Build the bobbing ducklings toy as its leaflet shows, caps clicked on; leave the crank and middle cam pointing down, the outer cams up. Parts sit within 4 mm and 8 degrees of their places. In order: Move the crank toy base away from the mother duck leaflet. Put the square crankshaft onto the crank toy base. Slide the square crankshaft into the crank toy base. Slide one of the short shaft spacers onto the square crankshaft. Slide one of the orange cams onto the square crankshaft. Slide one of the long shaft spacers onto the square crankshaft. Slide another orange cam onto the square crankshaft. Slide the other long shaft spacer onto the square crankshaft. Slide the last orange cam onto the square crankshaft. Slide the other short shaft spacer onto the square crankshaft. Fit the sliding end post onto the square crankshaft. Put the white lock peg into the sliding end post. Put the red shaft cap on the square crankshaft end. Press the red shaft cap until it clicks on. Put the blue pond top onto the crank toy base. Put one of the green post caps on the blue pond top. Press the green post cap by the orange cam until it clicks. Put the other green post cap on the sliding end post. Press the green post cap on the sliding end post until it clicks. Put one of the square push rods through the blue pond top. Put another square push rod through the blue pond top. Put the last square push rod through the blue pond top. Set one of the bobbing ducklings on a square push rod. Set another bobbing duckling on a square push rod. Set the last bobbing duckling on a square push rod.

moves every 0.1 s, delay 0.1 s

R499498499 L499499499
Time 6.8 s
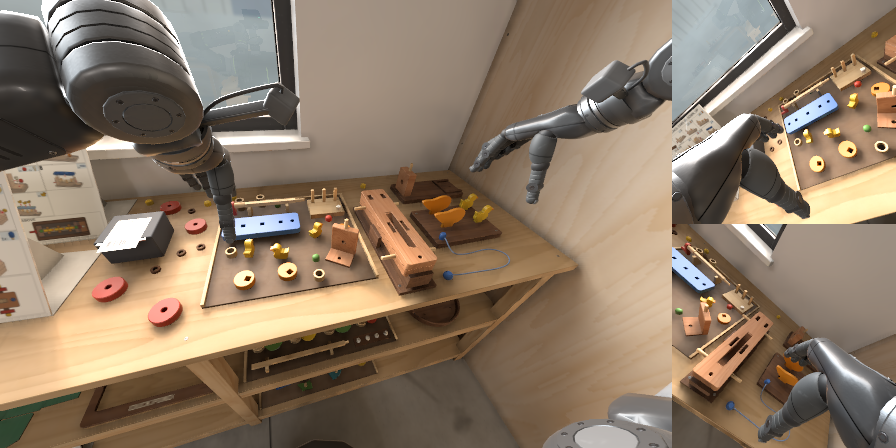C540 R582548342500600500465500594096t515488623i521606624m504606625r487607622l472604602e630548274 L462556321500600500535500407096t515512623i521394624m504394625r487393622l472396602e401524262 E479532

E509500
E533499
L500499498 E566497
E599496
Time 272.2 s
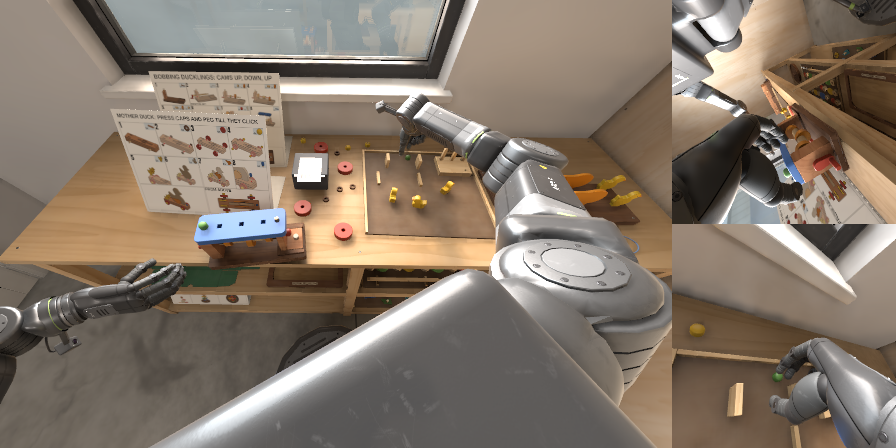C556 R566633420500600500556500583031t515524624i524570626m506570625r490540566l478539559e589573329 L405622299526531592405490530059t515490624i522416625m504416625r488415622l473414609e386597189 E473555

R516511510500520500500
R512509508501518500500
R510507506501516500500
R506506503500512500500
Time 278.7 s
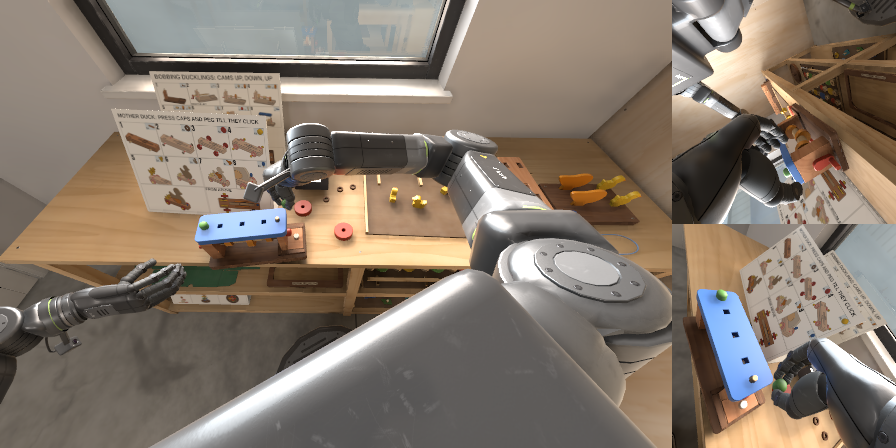C556 R469607334501600500425501566012t515532624i524559625m507560625r490543556l478542551e563575338 L405622299526531592405490530059t515490624i522416625m504416625r488415622l473414609e386597189 E473555

R488506489499487501500
R494504493500491500500
R498502496500495500500
hold
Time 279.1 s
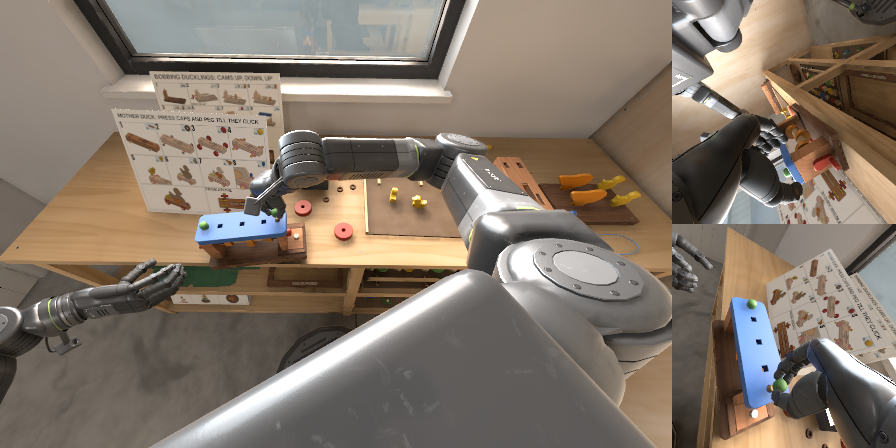C556 R465610330501600500416501555012t515532624i524559625m507560625r490543556l478542551e561576338 L405622299526531592405490530059t515490624i522416625m504416625r488415622l473414609e386597189 E473555

R501500500
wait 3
R501499500
hold
R502499500
hold
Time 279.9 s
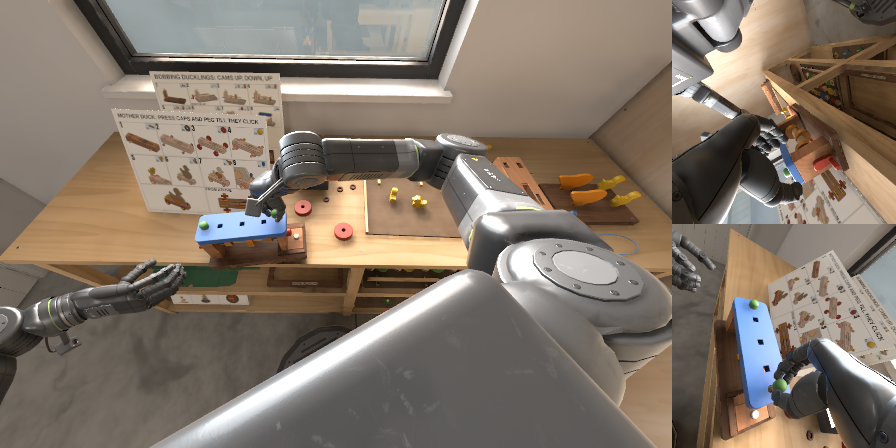C556 R465610330500600499416501555012t515532624i524559625m507560625r490543556l478542551e561577338 L405622299526531592405490530059t515490624i522416625m504416625r488415622l473414609e386597189 E473555

hold
hold
R501501501500500501500
R501503501501500502500
R501506501501500503500
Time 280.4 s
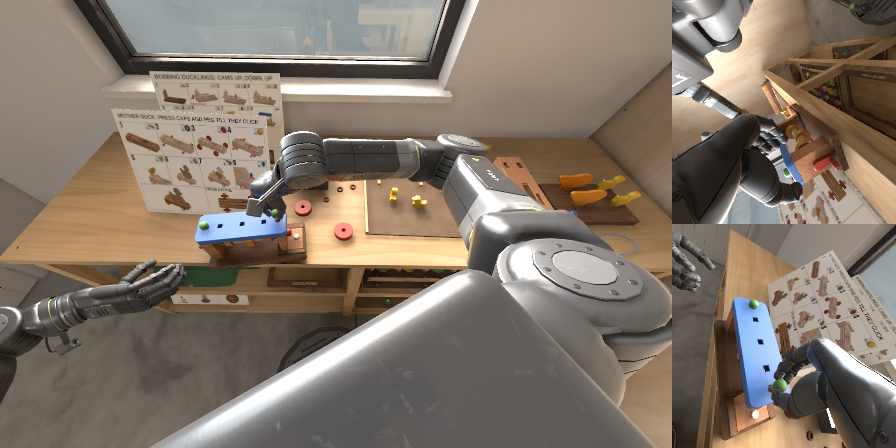C556 R466610331499600500416499555012t515532624i524559625m507560625r490543556l478542551e562577337 L405622299526531592405490530059t515490624i522416625m504416625r488415622l473414609e386597189 E473555

R501507500501500503500
R501508500501500502500
R501507500
R501505500
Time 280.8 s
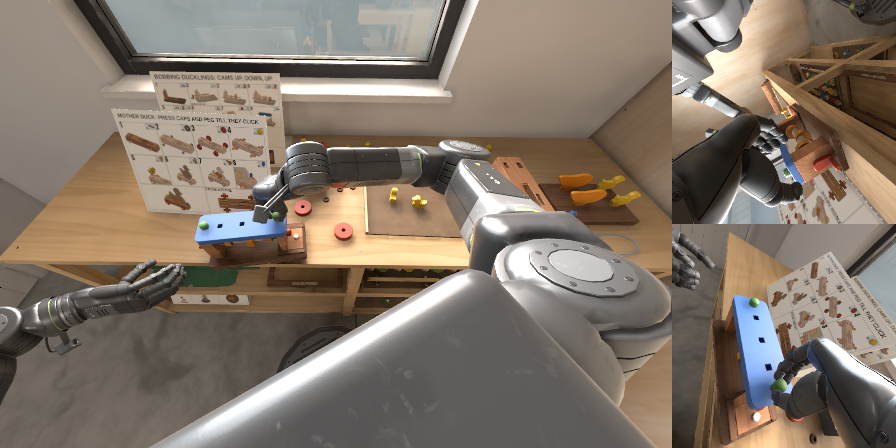C556 R465614331497600501416497555012t515532624i524559625m507560625r490543556l478542551e564579336 L405622299526531592405490530059t515490624i522416625m504416625r488415622l473414609e386597189 E473555

R501503500
R501502500
hold
hold
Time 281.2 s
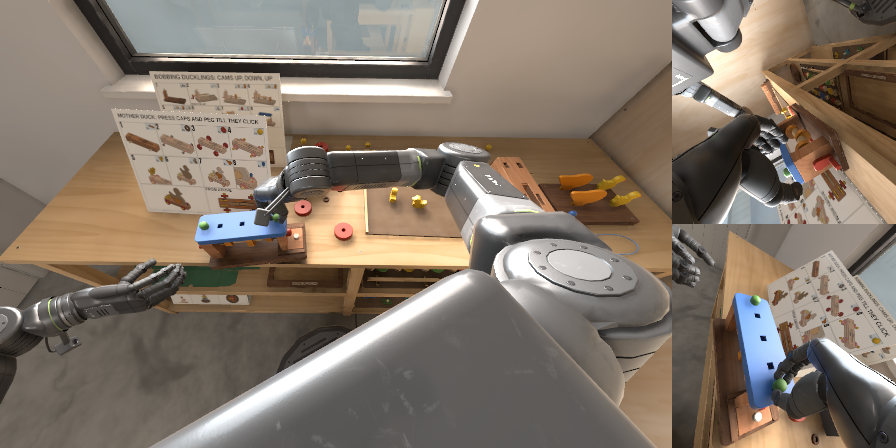C556 R465615331497600501416496555012t515532624i524559625m507560625r490543556l478542551e564580336 L405622299526531592405490530059t515490624i522416625m504416625r488415622l473414609e386597189 E473555

Rt501512496m499492497
hold
Rt501506498i499497499m500496498
R501500500t499500500i500500501m501500500
R501501500t500499500i500501500m501501500
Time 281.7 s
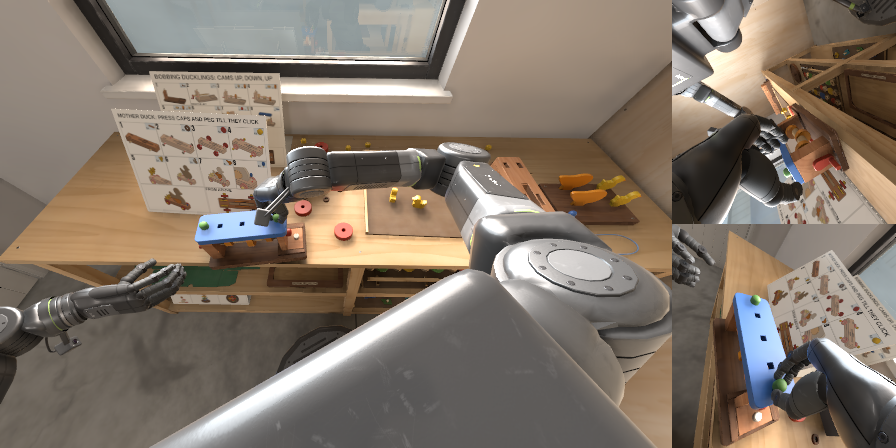C556 R465615331497600501416497555012t516532624i524559625m506560625r490543556l478542551e564580336 L405622299526531592405490530059t515490624i522416625m504416625r488415622l473414609e386597189 E473555

Rt500499500i500502500m500502500
Rt500498500i500502499m500503500
R501500500t500498500i500503500m500503500
R501498500t500493500i500509500m500508500r500500503l500499503
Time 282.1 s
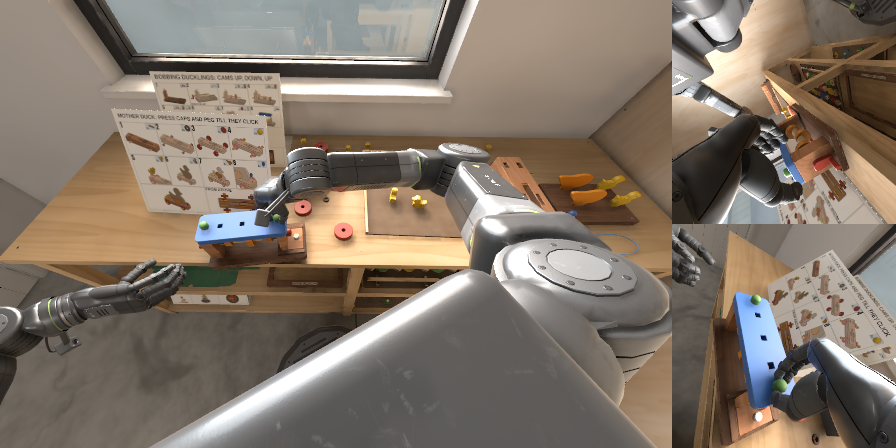C556 R465615331497600501416496555017t515530624i524561625m507562625r490543556l478542551e564580336 L405622299526531592405490530059t515490624i522416625m504416625r488415622l473414609e386597189 E473555

R501495500r500499504
R500490501r500498507l501498506
R498486502l500499503
R494485504i500501500r500500504l500500503
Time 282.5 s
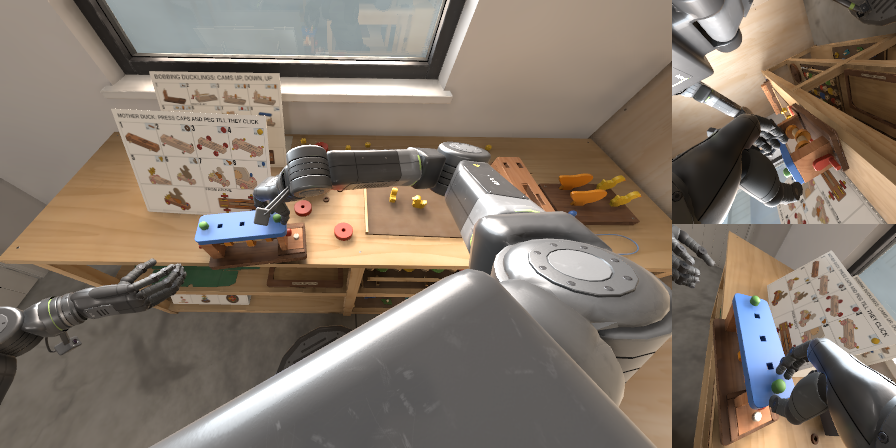C556 R465613331497600501416497555031t515523624i524570625m507570625r490541561l478540555e563579336 L405622299526531592405490530059t515490624i522416625m504416625r488415622l473414609e386597189 E473555

R490490507r500500502l500500502
R490497508r500500502
R493502507
R497505504l501500501
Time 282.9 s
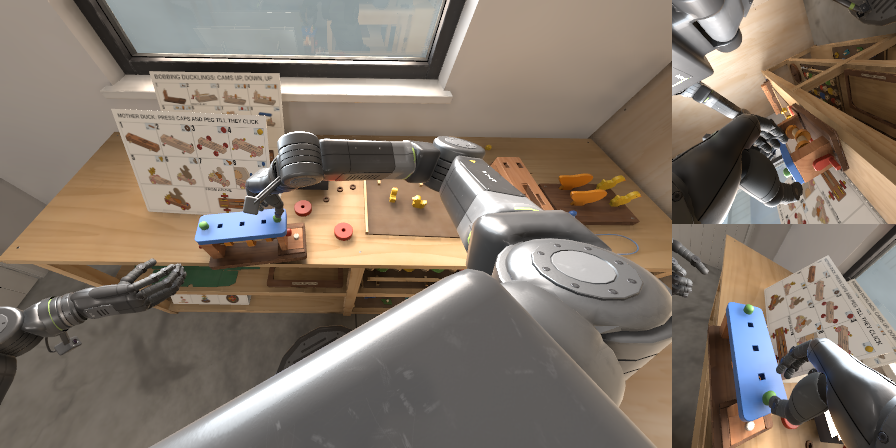C556 R462610333497600501416497555032t515523624i524570625m507570625r490541564l478540558e560578337 L405622299526531592405490530059t515490624i522416625m504416625r488415622l473414609e386597189 E473555

R500506501r500499501e500500500
R501506500
R501507500t500501500l500499501
hold
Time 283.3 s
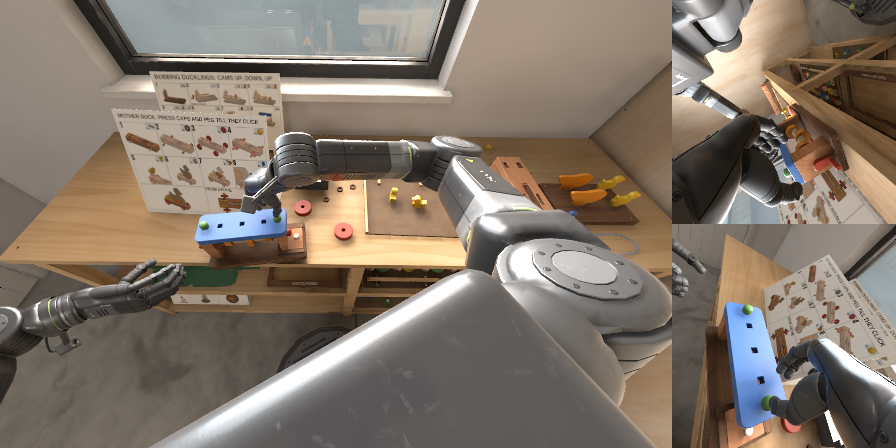C556 R460611334496600501416496554033t515522624i524570625m507570625r490540566l479540559e559578338 L405622299526531592405490530059t515490624i522416625m504416625r488415622l473414609e386597189 E473555

Rt500501501
Rt500501501
hold
hold
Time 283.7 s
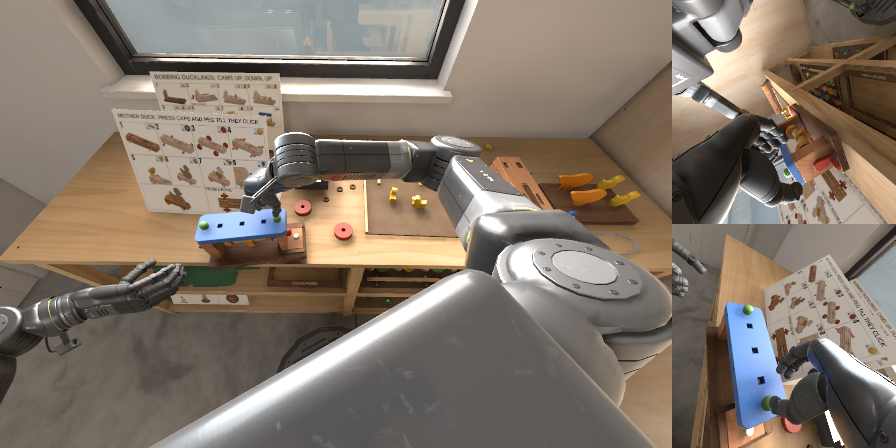C556 R460611334497600501416497554032t514524624i524570625m507570625r490540566l479539559e559578338 L405622299526531592405490530059t515490624i522416625m504416625r488415622l473414609e386597190 E473555

R502504501
R502501501t501501501
R505498499
R509496496t501500500
R513499493
R514504491t500499499
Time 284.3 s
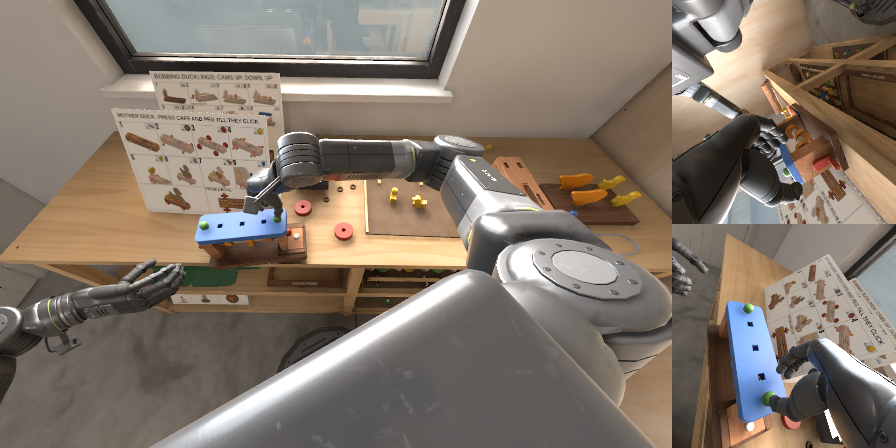C556 R463610332497600501416497555031t515524625i524570625m507570625r490540566l479539559e562577337 L405622299526531592405490530059t515490624i522416625m504416625r488415622l473414609e386596189 E473555

R510509494
R505510498t500504500i500497500m499497500
R501507500t500505500i500495500m499495500
R501503500m500495500
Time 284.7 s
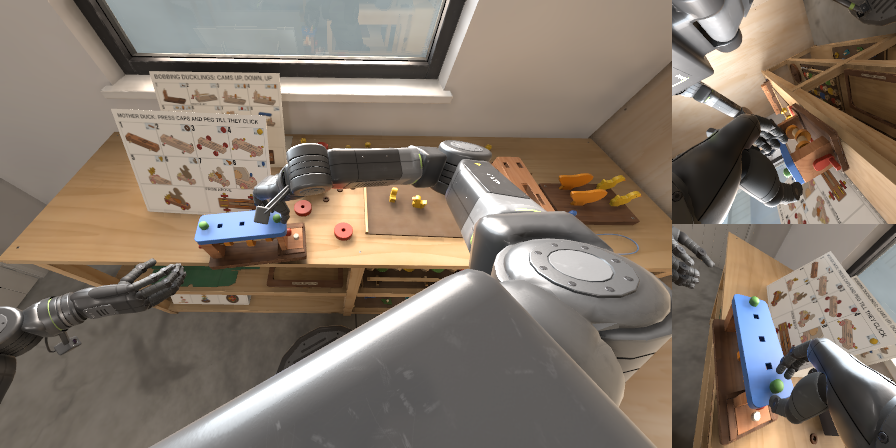C556 R466614331496600501416496555026t515526625i524568625m506568625r490540566l479539559e564579336 L405622299526531592405490530059t515490624i522416625m504416625r488415622l473414609e386596189 E473555

R500501500t500505500i500495500m500495500
R501501500t500504500i500495500m500495500
R501501500t500504500i500495500m500495500
Rt500499500i500495500m500495500
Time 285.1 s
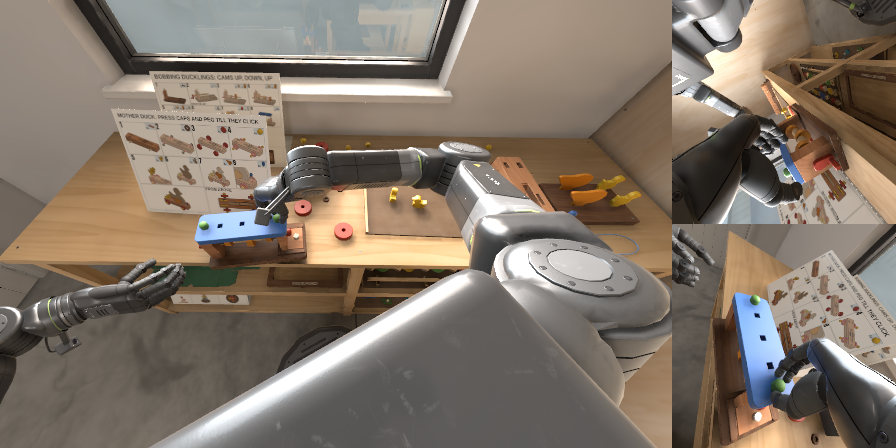C556 R466615331497600501416497555017t515530625i524563625m506563626r490540566l479539559e564580336 L405622299526531592405490530059t515490624i522416625m504416625r488415622l473414609e386596189 E473555

Ri500495500m500494500
R501499500t500503499i499499499m500499499
Rt500506499i499499499m500498499r500501498l500500498
R501498500r500500497
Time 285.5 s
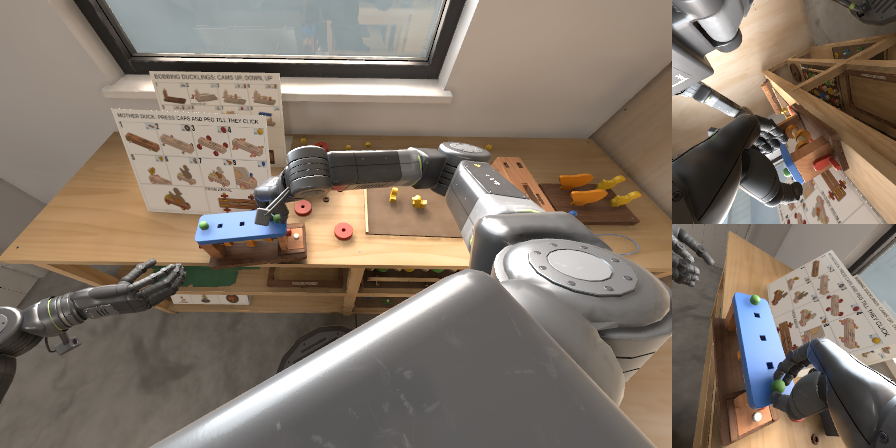C556 R466615331497600501416497555015t515530624i524560625m506560626r490540566l479539559e564580336 L405622299526531592405490530059t515490624i522416625m504416625r488415622l473414609e386596189 E473555

R501496500i500498500m500498499l501500497
R501495500r500500497l501501498
R501495500
R501496500t500504499i499497499m500498499l500501499
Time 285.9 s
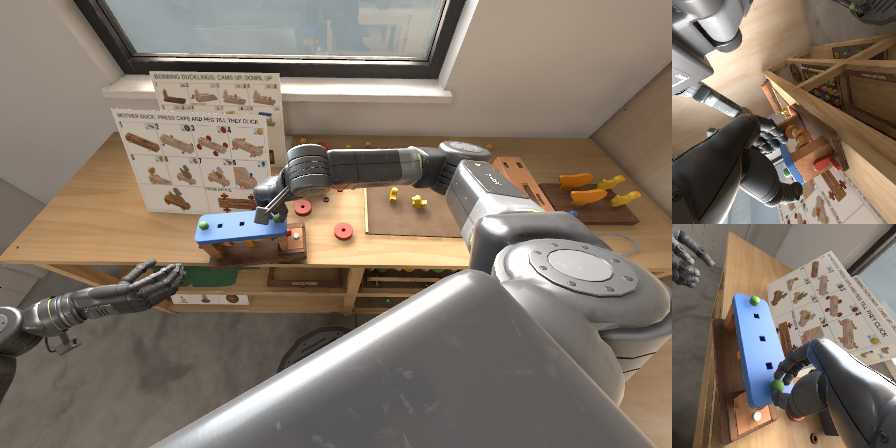C556 R466614331497600501416497555011t515533624i524559625m506559625r490540562l479540556e564579336 L405622299526531592405490530059t515490624i522416625m504416625r488415622l473414609e386596189 E473555

Rt500504499r500501499l500500499
Rl500500499
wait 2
Rt500501500i500499500m500499500
Rt500499500i501500500m500500499
R501498500i500501500m500501500
Rt500498500i500502500m500502500
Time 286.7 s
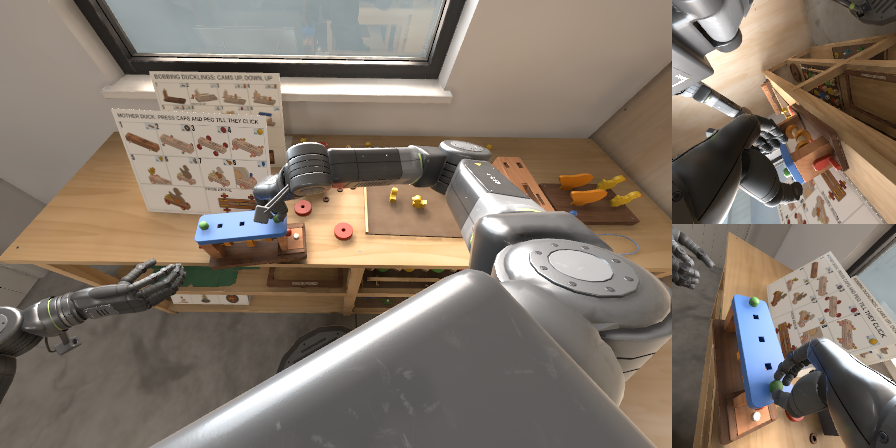C556 R466613331497600501416497555011t515533624i524559625m506559624r491541561l479540555e564579336 L405622299526531592405490530059t515490624i522416625m504416625r488415622l473414609e386597189 E473555

Rt500498500i499503500m500503501
Rt500494500i500507500m500508500r500500502l500500502
Rt500492500i500510500m500510500r500499503
hold
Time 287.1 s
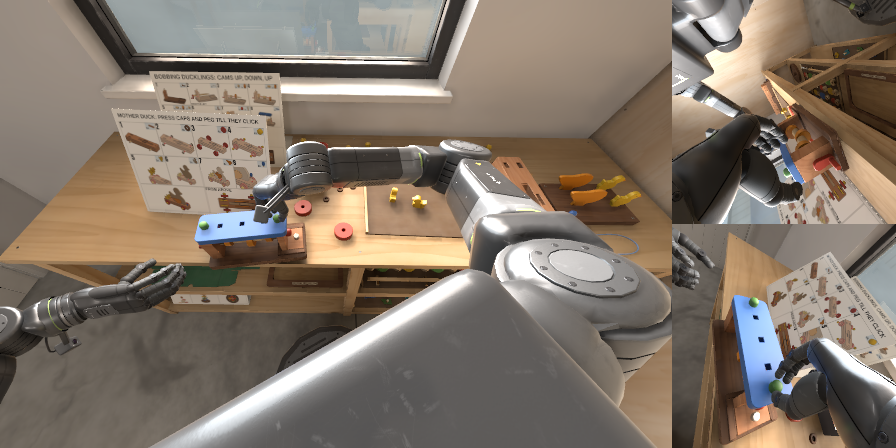C556 R466613331497600501416496555022t515528624i523565625m506566625r491541563l479540556e564579336 L405622299526531592405490530059t515490624i522416625m504416625r488415622l473414609e386597189 E473555

Rr499500502l500500502
Rt500498500r500500502
R501498500r500500502
R501496500l500500501
R501493500
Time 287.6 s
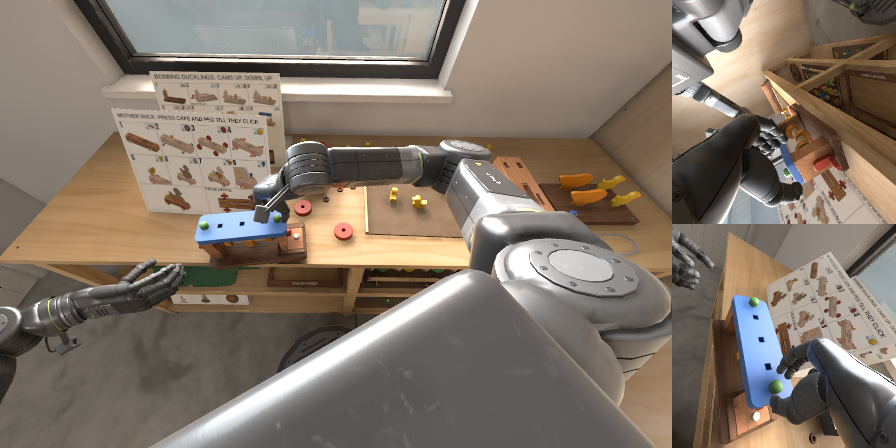C556 R466613331497600501416497555031t514524624i523570625m506570625r490540566l478540558e564579336 L405622299526531592405490530059t515490624i522416625m504416625r488415622l473414609e386597189 E473555

R501490500l500499501
R501489500
R501491500
R501494500l501500500
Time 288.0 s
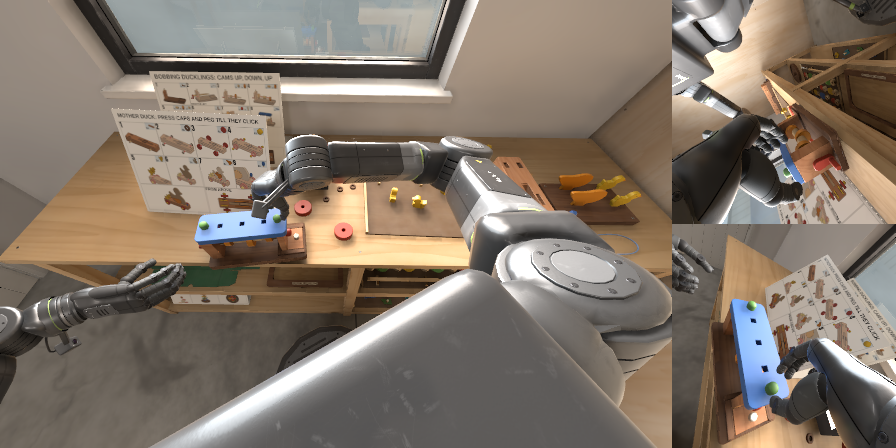C556 R466609331496600501416496555031t514524624i523570625m506570625r490540566l478539559e564577337 L405622299526531592405490530059t515490624i522416625m504416625r488415622l473414609e386597189 E473555

hold
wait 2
Rt500499501i500502501
Rt500491502i499511503m499492496
Rt500479502i496523502m499481479
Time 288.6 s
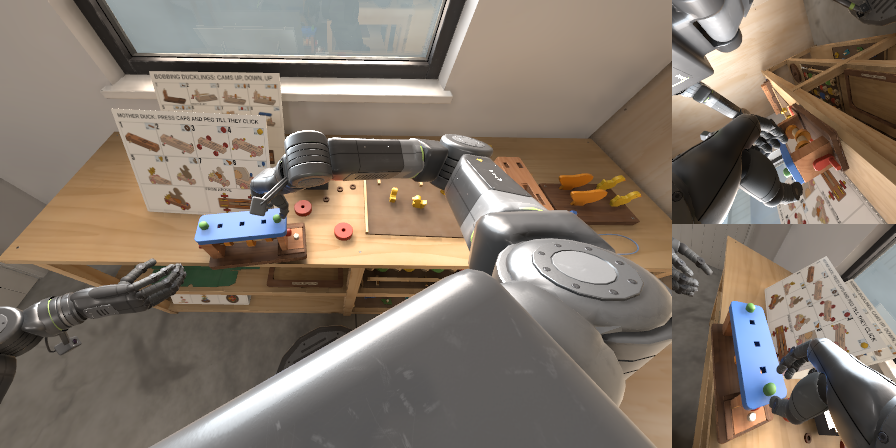C556 R466608331497600501416497555033t514523625i523571626m506570625r490540566l479539559e563577337 L405622299526531592405490530059t515490624i522416625m504416625r488415622l473414609e386597189 E473555

Rt501470499i494528499m499474460
Rt501473497i495524496m500483458
Ri497514496m501492474
Rt500492498i497506498m501500488
